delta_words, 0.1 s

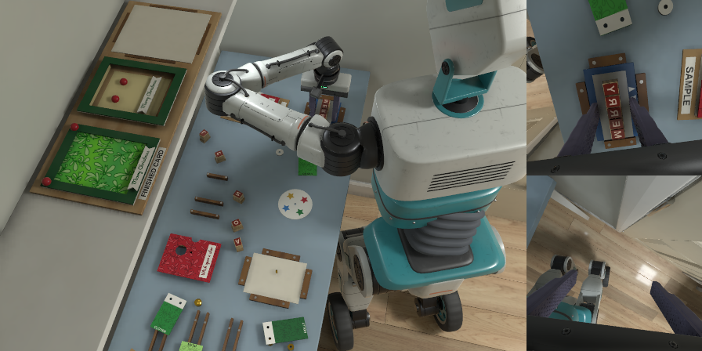R 533 1043 965, 0 100 0, 99 0 16, 128. L 102 1291 979, -1 100 0, -97 -1 24, 51. Base. Camera 1313, -5 86 51, 100 6 0

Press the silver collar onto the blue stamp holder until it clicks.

R left 1 away 2 tipaway 0 L left 1 down 5 tipaway 0 close 10
